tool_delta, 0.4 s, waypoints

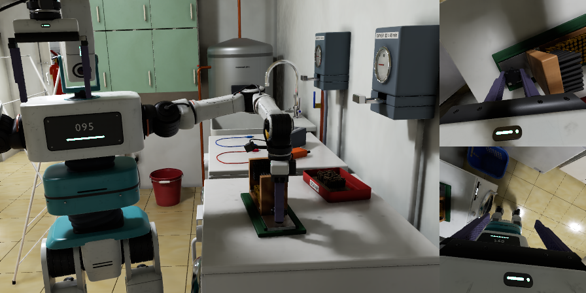R -380 106 912, 0 100 0, -96 0 -28, 128. L 155 481 1048, 0 100 0, 13 0 99, 41. Base. Camera 533, -1 26 97, 100 3 0

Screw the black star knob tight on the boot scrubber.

R500500500 L500500500500500533490 B500500500
